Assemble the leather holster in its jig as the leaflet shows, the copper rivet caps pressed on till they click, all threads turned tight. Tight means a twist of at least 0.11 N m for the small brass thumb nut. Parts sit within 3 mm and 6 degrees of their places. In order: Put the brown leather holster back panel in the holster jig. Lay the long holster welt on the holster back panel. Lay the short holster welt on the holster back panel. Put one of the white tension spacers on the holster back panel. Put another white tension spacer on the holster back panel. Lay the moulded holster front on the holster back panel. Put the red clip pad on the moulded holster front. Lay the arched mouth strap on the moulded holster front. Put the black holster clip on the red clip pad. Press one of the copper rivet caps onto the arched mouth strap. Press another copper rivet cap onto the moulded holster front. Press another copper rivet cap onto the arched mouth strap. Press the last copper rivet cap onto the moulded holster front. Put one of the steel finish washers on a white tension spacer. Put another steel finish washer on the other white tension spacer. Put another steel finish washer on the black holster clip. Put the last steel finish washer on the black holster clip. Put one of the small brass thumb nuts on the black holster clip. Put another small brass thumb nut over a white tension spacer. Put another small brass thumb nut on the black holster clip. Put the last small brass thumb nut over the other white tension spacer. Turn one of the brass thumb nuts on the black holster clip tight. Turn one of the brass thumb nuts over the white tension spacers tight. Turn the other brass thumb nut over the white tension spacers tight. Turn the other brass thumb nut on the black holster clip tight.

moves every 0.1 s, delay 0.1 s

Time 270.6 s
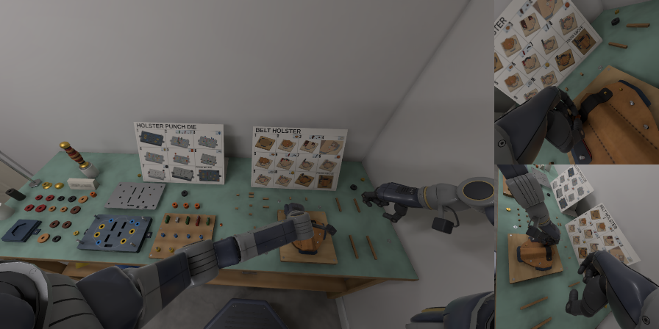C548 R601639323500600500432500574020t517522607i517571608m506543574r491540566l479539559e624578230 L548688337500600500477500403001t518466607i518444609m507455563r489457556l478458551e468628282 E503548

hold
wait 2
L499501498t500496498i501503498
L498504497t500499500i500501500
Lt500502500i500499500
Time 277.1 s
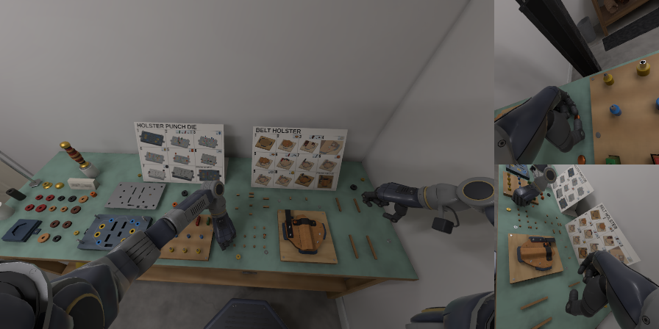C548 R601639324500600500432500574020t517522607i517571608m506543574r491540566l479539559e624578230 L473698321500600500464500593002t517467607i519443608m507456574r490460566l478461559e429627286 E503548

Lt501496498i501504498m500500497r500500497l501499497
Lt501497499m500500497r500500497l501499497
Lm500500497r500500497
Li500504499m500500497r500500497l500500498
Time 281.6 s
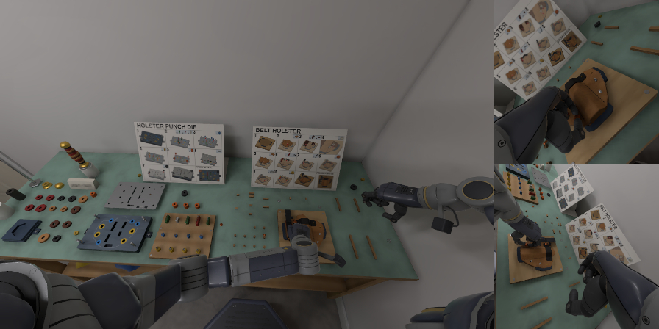C548 R601639324500600500432500574020t517522607i517571608m506543574r491540566l479539559e624578230 L548688315500600500474500403002t518466606i519443608m507455565r490458558l478459552e463632276 E503548

Lt500498499i501505497
hold
hold
L498500499t500495498i501506496m500500499r500499499
L498501499l500499499
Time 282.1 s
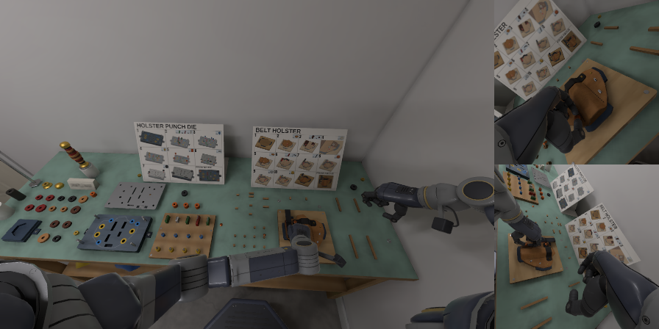C548 R601639324500600500432500574020t517522607i517571608m506543574r491540566l479539559e624578230 L548688315500600500474500404002t518466607i519443608m507455565r490458558l478459552e463632276 E503548

L498502499
L499503500t501494497m500500499r499499499
L499504500
L499504499
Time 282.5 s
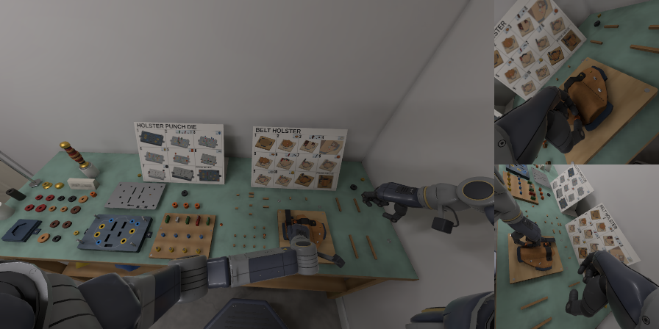C548 R601639324500600500432500574020t517522607i517571608m506543574r491540566l479539559e624578230 L548689315500600500474500404002t517467607i519444607m507455564r490457557l478458551e463632276 E503548

L499506498
L499508498
hold
hold
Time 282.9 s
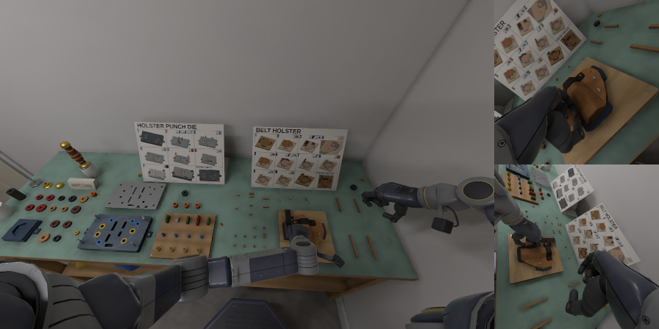C548 R601639324500600500432500574020t517522607i517571608m506543574r491540566l479539559e625578231 L549690316500600501474501404002t517466606i519443607m507455563r489457556l478458551e463632276 E503548

L498501499
L498495499
L499495499
hold
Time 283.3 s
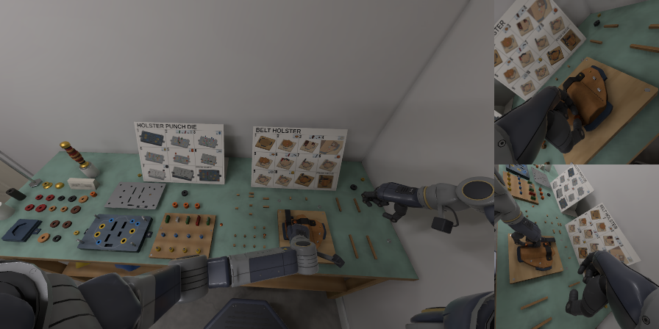C548 R601639324500600500432500574020t517522607i517571608m506543574r491540566l479539559e624578230 L548689316500600500474500404002t517466606i519443607m507455563r489457556l478458551e463632276 E503548

hold
hold
hold
hold
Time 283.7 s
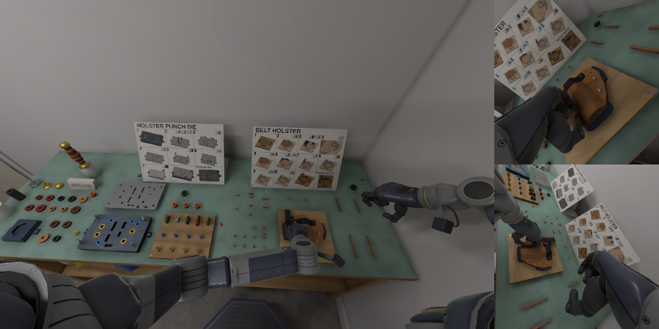C548 R601639324500600500432500574020t517522607i517571608m506543574r491540566l479539559e624578230 L548689316500600500474500404002t517466606i519443608m507455563r489457556l478458551e463632275 E503548

Rt501504500i501495500 L499500498t501497499i501503498
L499501498t500499500i500500501
Rt500504500i500496500 L499501498t500502500i500498500
Rt500503500i500498500 L499500498t500504501i499497500
Lt500505500i500496499
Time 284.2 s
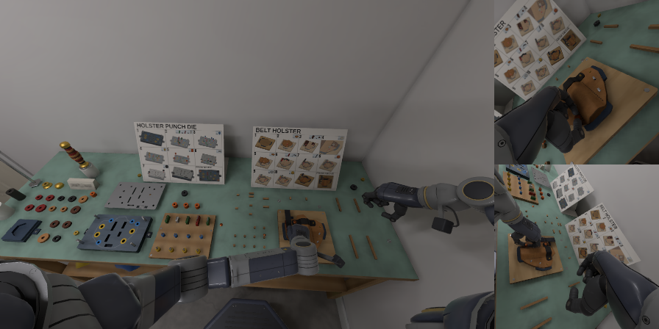C548 R601639324500600500432500574014t517526607i518567608m506543574r491540566l479539559e624578230 L548689315500600500474500404002t517466606i519442608m507455563r489457556l478458551e463632275 E503548

Rt500499499i501498499r500500499 L499498499t500504500i499494500m500501503r500501502l500501501
Rt500501498i501496498m500500497r500500497l500500498 L498493499m500501506r500502506l501502505
R497500499t500499500i500499500m499500500r499500500l500499500 L498486500r500501504l500501503
R489502500500501500500t500503500i500498500m500500499r499500499l500500499 L495477500m499500506r501503504l501502503
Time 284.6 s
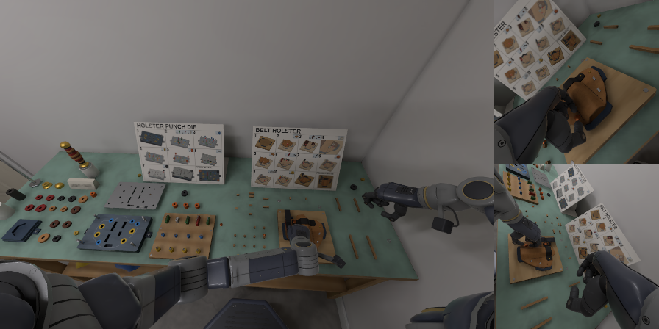C548 R601639324500600500432500574011t517527606i518564607m506543573r491540565l479539559e624578230 L548688315500600500474500404009t517471606i518436608m507456566r490458559l478459553e462632275 E503548

R479505501500502500500t500500501i499502501m500500502r500500501l500500501 L488471501500501500500m499500505r501502504l501502503e490501502
R466509502500503500500r500500501l500500501 L471473503500503500500m500500504
R456512503500505500500e502499511 L456478505500504500500m500500502r500500502
R450513504500506500500e503496518 L449481506500504500500m500500501r499499501l500500501
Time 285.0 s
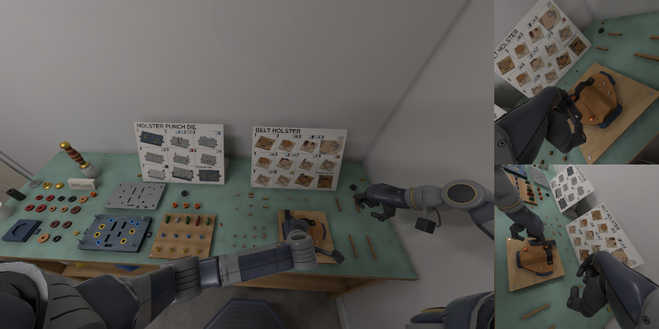C548 R592642325500600500435500576010t517528606i518565607m506543574r490540565l479539559e624579231 L541677316500600500471500404010t517471607i518435608m506456573r491461564l479462557e456634274 E503548

R449514504501506499500 L448482507500505500500m500500501r499499501l500500501
R449515505501506500500 L448483506500505501500
R449515505500506501500 L449483505500505501500r500500501l500499501
R449515504500506500500 L449483504500505500500
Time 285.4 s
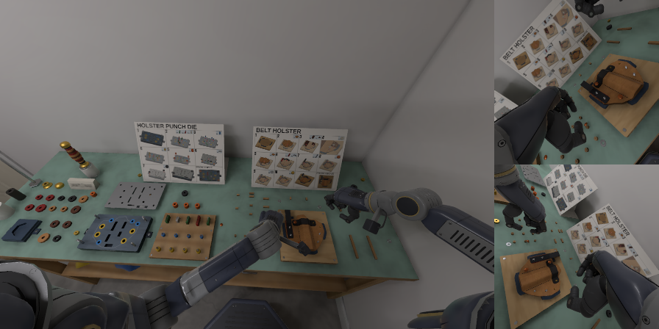C548 R571649327500600500442500581011t517528606i517565608m506543574r490540566l479539559e626579242 L520669319500600500465500406010t517471607i518435608m506456574r490460565l479462558e444639256 E503548

R448515504501506500500 L448483504500505500500
R448515504501506500500 L447484503500505501500
R449515505500506500500 L447484502500505501500
R449515505500506499500 L447484502500505501500
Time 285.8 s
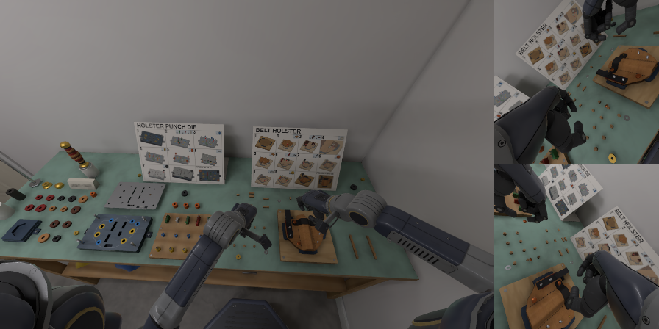C548 R548656329500600500449500586011t517528606i517565608m506543574r490540566l479539559e620594255 L497661321501600500458500409010t517471607i518435608m506456574r490460566l478461559e445639237 E503548

R449515505501506499500 L447484502500505501500
R449515505501506500500e462535527 L448485501500506500500
R449515505500506500500 L448485500500506500500
R448515505501506500500 L447485499500505501500
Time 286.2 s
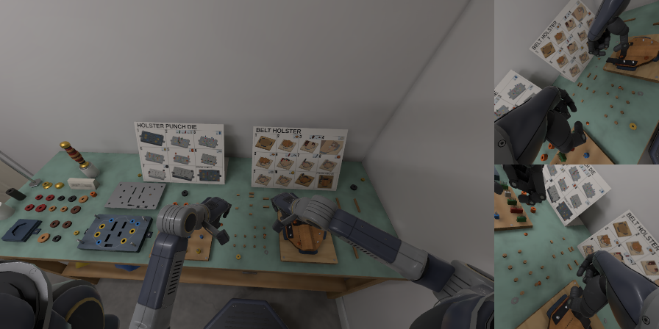C548 R525663331500600500457500590011t517528606i517565608m506543574r490540566l479539559e604612267 L474654322501600500451500413010t517471607i518435608m506456574r490460566l478461559e449638233 E503548

R448515505501505500500 L447485498500505501500
R449515504501505500500e455516523 L447485498500505500500
R450515504501506500500e455510524 L448486497499505500500
R450515505501506500500e454506523 L448487497499505501500
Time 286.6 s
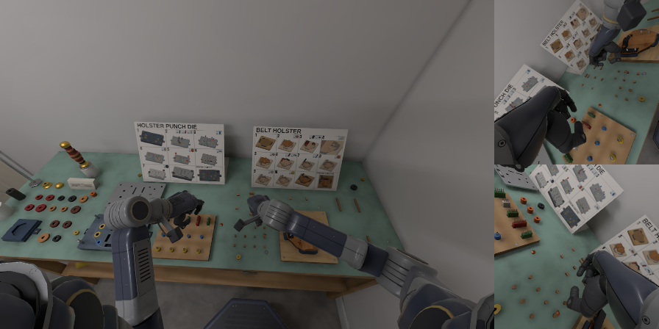C548 R503670334500600500465500594011t517528606i517565608m506543574r490540566l479539559e584623277 L450648321500600501444501417010t517471607i518435608m506456574r490460566l478461559e450639240 E503548

R450515505500506500500e453501523 L448487496500505501500
R455513504501505501500e458497520 L450488495500505500500
R462510504501504501500 L454488495499505500500e471496526
R472507503501503501500 L462490496499504500500e465495513
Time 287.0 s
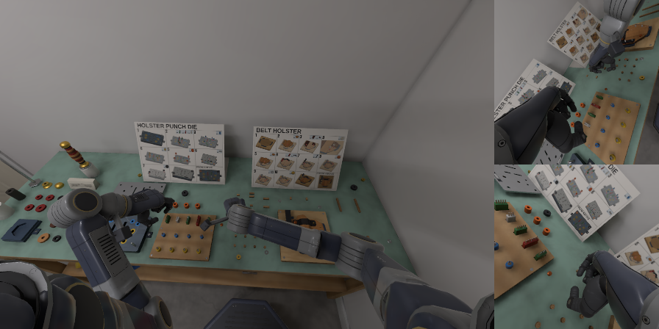C548 R481677335501600500473501596011t517528606i517565608m506543574r490540566l479539559e564624287 L428642320500600501438501422010t517471607i518435608m506456574r490460566l478461559e443639254 E503548

R481504502501502501500 L470492496500503501500e464494501
R491502501 L483495496500502501500e477495497
L495498497e491498498
Le498499500
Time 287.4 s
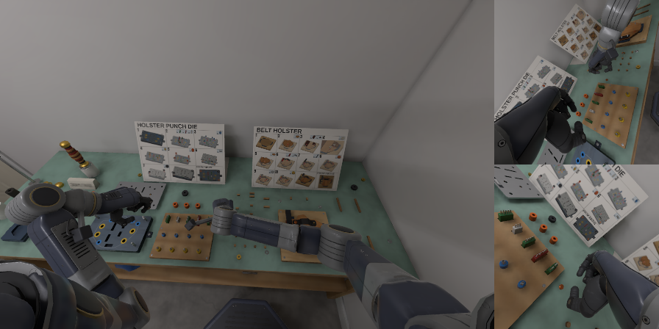C548 R472680337500600500477500597011t517528606i517565608m506543574r490540566l479539559e556622290 L414639318500600500434500425010t517471607i518435608m506456574r490460566l478461559e430637256 E503548

R502499499
hold
hold
hold
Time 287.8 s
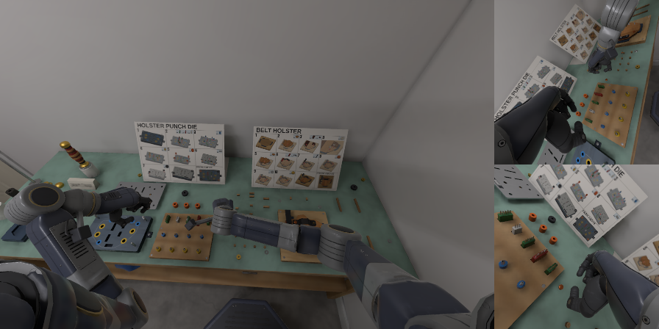C548 R472680337500600500477500597011t517528606i517565608m506543574r490540566l479539559e555622290 L414639318500600500433500425010t517471607i518435608m506456574r490460566l478461559e429637256 E503548

L501499499
L502499499
L503498499
L503498499
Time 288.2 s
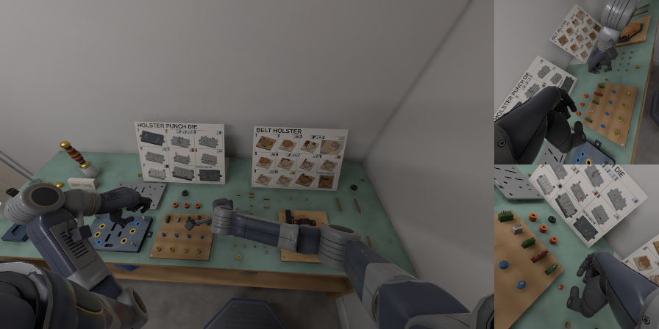C548 R472680337500600500476500597011t517528606i517565608m506543574r490540566l479539559e555622290 L414639318500600500434500425010t517471607i518435608m506456574r490460566l478461559e429637256 E503548

R501499499 L502499499
hold
hold
R501510499
R501522500
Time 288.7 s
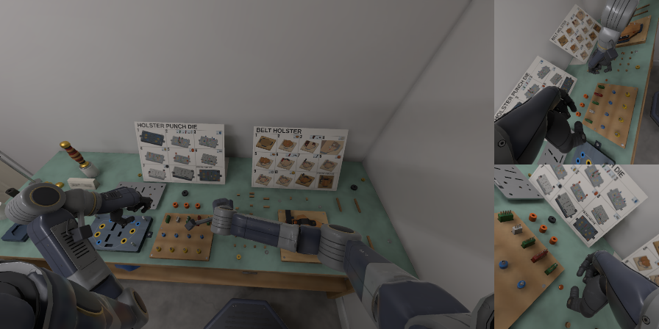C548 R472680337500600500476500597011t517528606i517565608m506543574r490540566l479539559e555622290 L414639318500600500434500425010t517471607i518435608m506456574r490460566l478461559e429637256 E503548

R501528500
R501529499
R501525498
R501518499
